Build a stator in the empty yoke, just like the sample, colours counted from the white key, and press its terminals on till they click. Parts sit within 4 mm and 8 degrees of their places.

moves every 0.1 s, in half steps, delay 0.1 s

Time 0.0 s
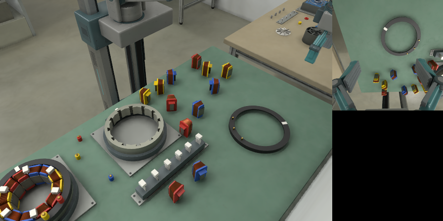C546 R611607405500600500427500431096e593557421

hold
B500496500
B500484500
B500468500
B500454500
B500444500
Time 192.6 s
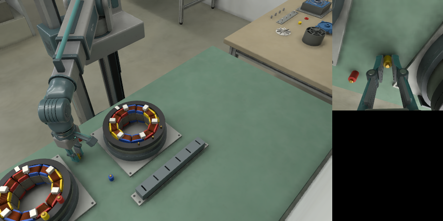C546 R420685371500600500471500404015e419626396

R503468501
R510438502500502500500
R524406503500506500500
R547390505500510500500
R576388508500516500500
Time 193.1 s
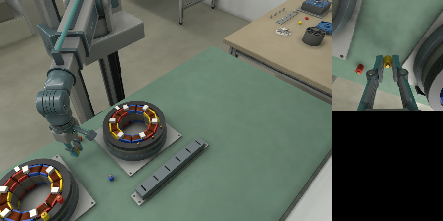C546 R422675371500600500470500405015e420620396

R604404510500522500500
R624424511500528500500
R637440513502532499500
R643450512502532499500
R646452513502532499500
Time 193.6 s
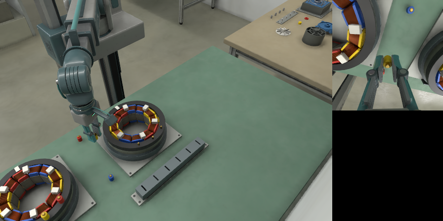C546 R447657374500600500453500412015e442603398

R646454513500532500500
R647458515500534500500
R647460515499534498500
R637486513501532497500
R620524511501526497500
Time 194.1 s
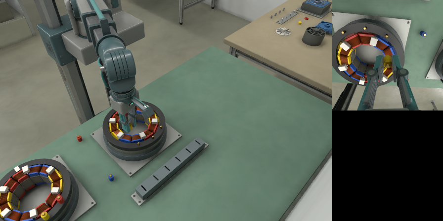C546 R476649376499600500434499425015e466596399

R590554508502520499500
R555566506
R526554503
R508532503499502498500
R503514501
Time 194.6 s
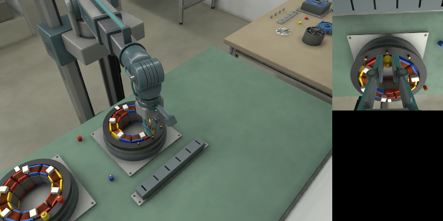C546 R487659377500600501428500431015e476604399

hold
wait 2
R500508500
R500514500
R502520499
R502520499
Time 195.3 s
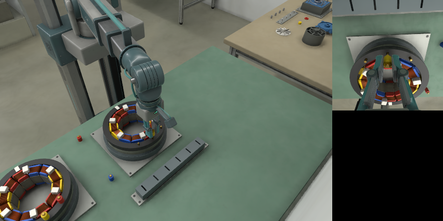C546 R487660378500600500427500431015e476605400

R500518500
R500516500
hold
hold
hold
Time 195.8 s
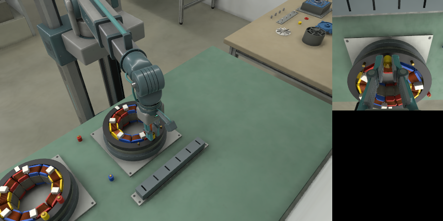C546 R488664377500600500427500431015e476608399

hold
R500502500
R500508500
R500512500
R500516500
R500516500
R500518500
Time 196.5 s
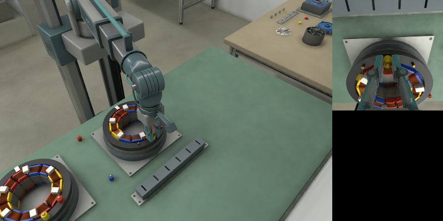C546 R488665377500600500427500431015e476609399

R500522500
R500524500
R500522500
R501502497
R499502498
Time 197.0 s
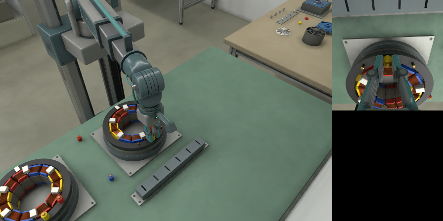C546 R488666377500600500427500431015e476610399

hold
hold
hold
hold
R500502500500500500514
R498502501
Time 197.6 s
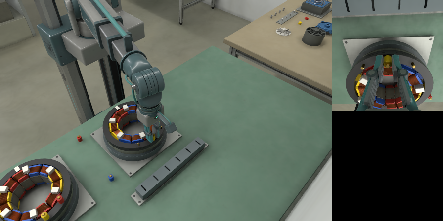C546 R488666377500600500427500431015e476609400

hold
hold
hold
R500486500
R499466498
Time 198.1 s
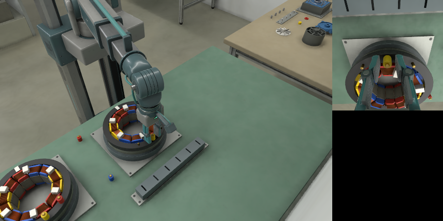C546 R487666377500600500427500431029e476610400

R484440486
R462422470
R433432447501500502500
R407460428
R390492417
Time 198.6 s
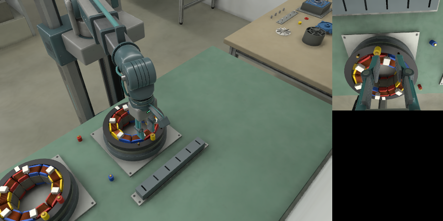C546 R479654371500600500427500431029e469599393

R382514410
R387538414
R397562420
R417590434
R440610452
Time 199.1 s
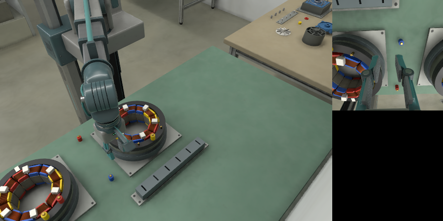C546 R458661354500600501427500431029e451606378

R462608470
R479590486
R491558496
hold
hold
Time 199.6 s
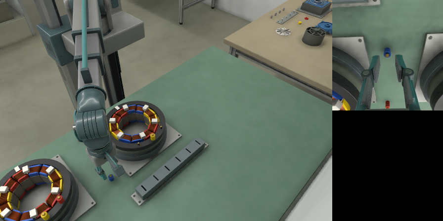C546 R453677350500600500428500431029e447619375

hold
hold
R502516499
R502530499
R502542499
R502542499
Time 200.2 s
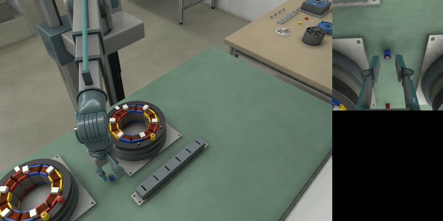C546 R453681351500600500427500431029e448623375

R500532500
hold
hold
hold
hold
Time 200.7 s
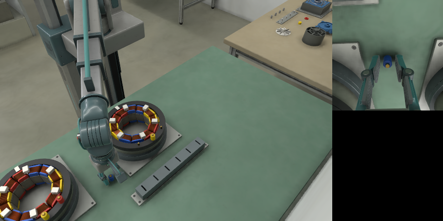C546 R453686350500600500427500431029e448627375

R500500500500500500471
hold
hold
hold
hold
hold
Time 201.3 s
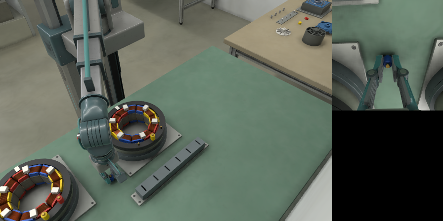C546 R453686350500600500427500431015e448627375

R500490500
R500470500
R505438504500502500500
R513406512500504500500
R529386526500510500500
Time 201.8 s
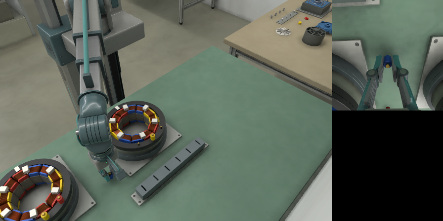C546 R454678351500600500427500432015e448620375

R546380542500514500500
R564390559500520500500
R580404574500526500500
R588432581502528499500
R591462582502530499500
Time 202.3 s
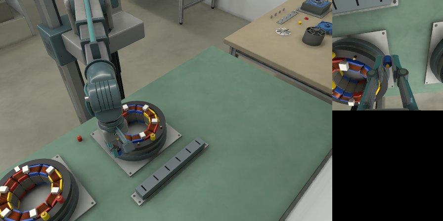C546 R464658360499600500420499441015e455605383

R575496567502524499500
R550524544
R523534524500508500500
R509526509
hold
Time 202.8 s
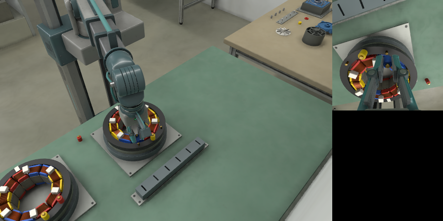C546 R476659371499600500413500451015e466603394

hold
hold
R500508500499500498500
R500516500
R500520500
R500520500
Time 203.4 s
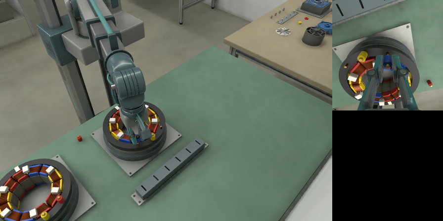C546 R476661371500600500412500452015e466605394

R500518500
R500516500
hold
hold
hold
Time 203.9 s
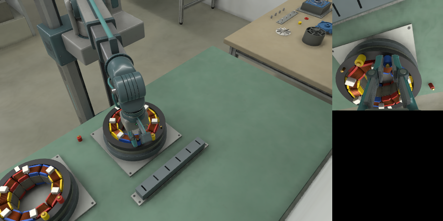C546 R476664371500600500412500452015e466608394

hold
R500504500
R500508500
R498512501
R498514501
R498516501
R500518500
